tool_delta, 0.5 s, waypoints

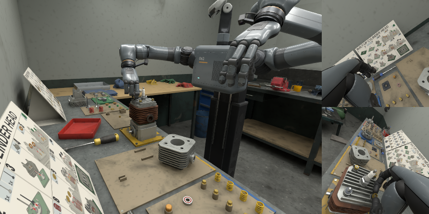R -115 200 767, 0 100 2, 23 2 -97, 1, tips 17 33 107, 25 57 109, 6 45 64, -14 43 56. L 200 53 443, 0 100 0, 77 0 64, 96, tips 17 13 122, 29 -106 123, 6 -107 125, -18 -107 121. Base. Camera 379, 1 29 96, 100 -4 0

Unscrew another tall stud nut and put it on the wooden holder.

R502496500499501609505t501497500i500506500m500499506r500498506 L500500500t500500500i500500500m500500500r500500500 B500500500
